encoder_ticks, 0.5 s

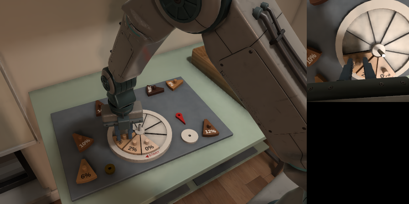R joints -24 41 -14 108 17 32 24, 536 116 52, 0 0 -100, -42 -91 0, 24. Torso joints 581. Base. Camera 110 333 639, 58 -44 -69, -59 -81 3
1772,2520,1893,3280,2239,2412,2325,24,581,0,0,2048

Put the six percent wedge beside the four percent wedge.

1756,2486,1891,3278,2216,2446,2316,34,581,0,0,2048
